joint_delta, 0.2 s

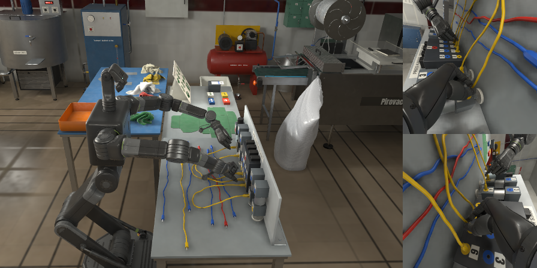R joints 98 15 -135 69 28 5 28, 651 -38 48, 66 -1 -75, 0 100 0, 0, tips 16 37 126, 17 53 126, 6 43 67, -9 40 59, -21 40 54. L joints 74 46 -85 62 128 -39 -116, 653 281 61, 65 0 -76, 1 100 0, 0, tips 15 -39 126, 17 -54 126, 6 -44 69, -10 -40 61, -21 -40 55. Torso joints 305. Base. Camera 359 -1601 1181, 6 88 -48, 100 -5 3

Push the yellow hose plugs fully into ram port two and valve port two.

R511465449446507554526500t501523491i503479491m500500497r500501498l500501499 L507470508448498469473500t501478492i503520492m500500497r500500497l500500498 B500500500
